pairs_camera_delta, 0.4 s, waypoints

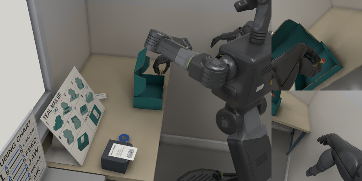R 530 -256 1878, -15 74 65, -81 -47 35, 96, tips 15 -12 123, 21 106 124, 4 107 125, -12 107 122, -28 104 103. L 150 -114 1773, -8 80 59, 97 21 -16, 18, tips 14 -30 124, 21 -63 125, 4 -63 125, -12 -58 121, -28 -61 109. Base. Camera 1901, 1 -81 -59

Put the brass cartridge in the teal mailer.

R: position x=+0 y=+0 z=-1 thumb thumb_x=+0 thumb_y=+0 thumb_z=+0 index index_x=+0 index_y=+0 index_z=+0 middle middle_x=+0 middle_y=+0 middle_z=+0 ring ring_x=+0 ring_y=+0 ring_z=+0 little little_x=+0 little_y=+0 little_z=+0 | L: position x=-60 y=+34 z=+37 rotation rx=+0.5 ry=+1.3 rz=+2.3 grip=-15 thumb thumb_x=+2 thumb_y=-21 thumb_z=-7 index index_x=-1 index_y=+15 index_z=-6 middle middle_x=+0 middle_y=+6 middle_z=-3 ring ring_x=+0 ring_y=+2 ring_z=-1 | base forward=+0 left=+0 turn_left=+0.0
